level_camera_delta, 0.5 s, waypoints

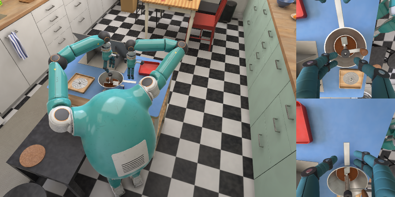R -85 882 974, -1 100 0, -10 0 -99, 40, tips 0 -29 145, 12 28 146, -12 28 146. L -237 840 989, 1 100 -1, -33 0 -95, 39, tips 0 29 146, 12 -27 146, -12 -27 146. Base. Camera 1031, 2 76 65, 100 -3 0

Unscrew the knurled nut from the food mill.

R500521498500500500488t500509498i500493499m500493499 L496522501500500500495t500497499i500502500m500502500 B500500500
